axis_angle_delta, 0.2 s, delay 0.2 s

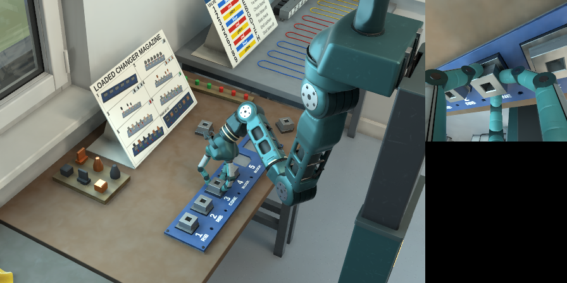R 378 -89 38, -7 22 -97, -86 -50 -5, 31, tips 0 -29 151, 12 7 147, -25 14 152. Base. Camera -181 1100 1264, 34 -69 -63, -88 -48 5

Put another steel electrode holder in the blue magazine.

position: 0.0 0.0 -0.7; rotation: 0.84 -0.52 0.17 0.1; gripper: 1.7; thumb: 0.0 1.2 -0.4; index: -0.4 -0.5 -0.2; middle: 1.3 -1.1 -0.6
